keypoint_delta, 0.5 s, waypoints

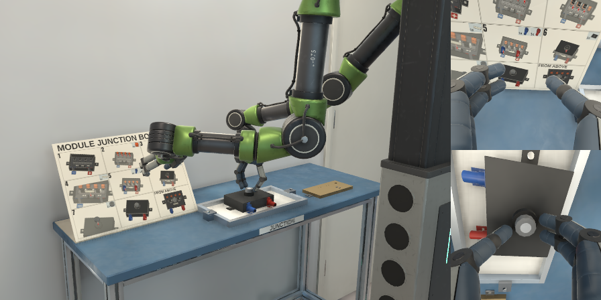R 87 503 1517, -7 100 6, -77 -10 63, 33, tips 0 -26 145, 12 25 147, -12 25 147. L -200 374 1297, -47 57 67, 82 0 57, 50, tips 0 34 146, 12 -33 146, -12 -32 147. Base. Camera 1434, 0 24 97, 100 0 0

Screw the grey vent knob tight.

R501500512510501532485501423t500500500i500500500m500501500 L500500500496500497503500503t500500500i500500500m500500500 B500500500
